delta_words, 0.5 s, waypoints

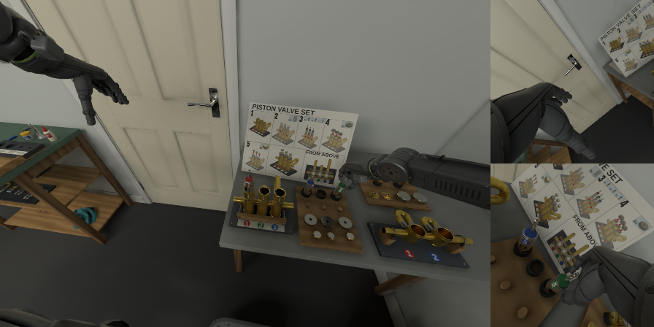R 357 474 405, 0 100 0, -17 0 99, 21, tips 13 16 104, 13 63 105, 5 37 62, -8 34 55, -18 32 50. L -303 174 361, 0 100 0, -15 0 -99, 81, tips 13 10 103, 18 -89 104, 3 -90 105, -11 -90 102, -24 -88 86. Base. Camera 559, 0 68 73, 100 0 0

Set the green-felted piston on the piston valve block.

R left 6 down 16 near 2 open 1t500499501i500501501m500500500r500499500l500500500 L left 1 B500500500
